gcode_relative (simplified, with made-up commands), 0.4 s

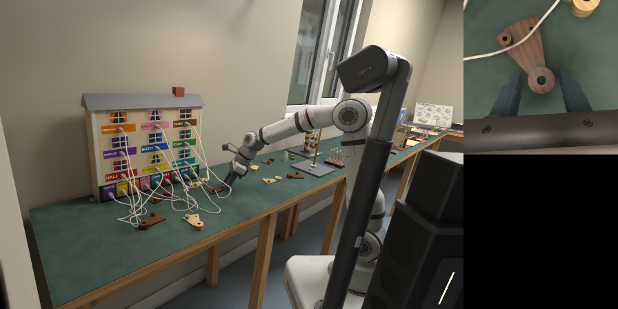R 377 433 780, 2 44 -90, 100 -2 1, 43. Base. Camera -578 539 1246, 94 -12 -32, -9 -99 9

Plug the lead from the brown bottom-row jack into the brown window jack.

G91 G1 X-0.1 Y0.0 Z-0.3 A0.0 B0.0 C0.0 S23.7
